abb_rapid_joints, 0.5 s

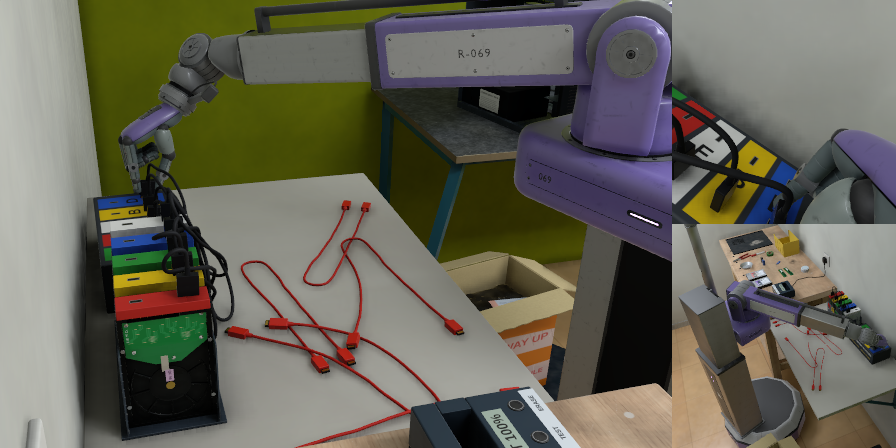R joints 64 81 211 41 -68 -60, 484 -580 105, 9 20 -98, 98 -20 5, 1, tips 12 33 122, 17 65 123, 7 32 70, -8 29 65, -17 31 57. Torso joints 705. Base. Camera 912 567 604, -52 -74 -43, -82 57 2
MoveAbsJ [63.6,80.7,211.5,41.2,-67.7,-59.6], vmax, fine, tool0;
g_MoveTo 0.9;
Set_thumb [11.9,32.8,121.6];
Set_index [16.5,64.9,122.7];
Set_middle [7.0,32.4,70.0];
Set_ring [-7.7,29.0,64.6];
Set_little [-16.8,30.7,56.8];
Set_torso [704.7];
Set_base [0.0,0.0,0.0];

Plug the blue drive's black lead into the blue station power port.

MoveAbsJ [62.1,81.3,201.5,35.2,-64.7,-48.6], vmax, fine, tool0;
g_MoveTo 0.0;
Set_thumb [20.7,64.8,105.6];
Set_index [21.5,30.0,108.7];
Set_middle [7.0,32.4,69.9];
Set_ring [-8.0,29.1,63.6];
Set_little [-16.2,30.7,57.5];
Set_base [0.0,0.1,0.0];
